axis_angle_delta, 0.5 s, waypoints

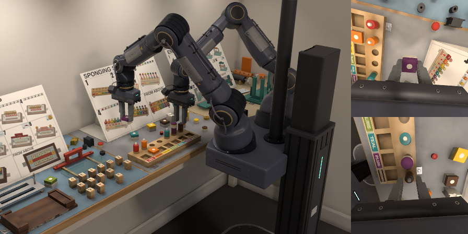R 350 122 78, 0 1 -100, 100 1 0, 29. L 460 321 120, 0 0 -100, 99 13 0, 31. Base. Camera -778 1435 840, 61 -69 -40, -75 -66 1

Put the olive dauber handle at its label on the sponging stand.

right position: 5.6 -5.6 3.4; rotation: -0.04 0.03 -1.00 2.0
left position: -8.7 -8.3 0.6; rotation: -0.02 0.07 -1.00 4.0; gripper: 0.0
base: 0.0 0.0 0.0
